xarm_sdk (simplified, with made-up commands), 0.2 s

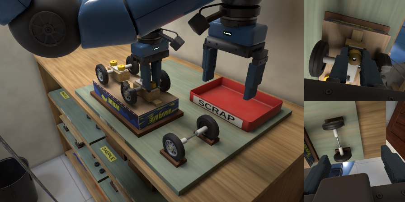R 562 -346 1025, 0 0 -100, 4 -100 0, 94. L 526 -115 947, 0 0 -100, -100 -8 0, 25. Base. Camera 190 -614 1248, 48 71 -52, 82 -57 -3
right.set_servo_cartesian([561.8, -346.0, 1025.3, -179.7, 0.1, 2.1])
right.set_gripper_position(850)
left.set_servo_cartesian([525.7, -115.1, 946.5, -180.0, -0.1, -85.3])
left.set_gripper_position(223)
base.move(0.0, 0.0, 0.0)

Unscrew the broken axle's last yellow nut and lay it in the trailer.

right.set_servo_cartesian([561.9, -345.8, 1025.3, -179.8, 0.1, 2.1])
left.set_servo_cartesian([525.8, -114.1, 946.1, -180.0, -0.1, -59.3])
left.set_gripper_position(170)
base.move(-0.2, 0.1, 0.0)
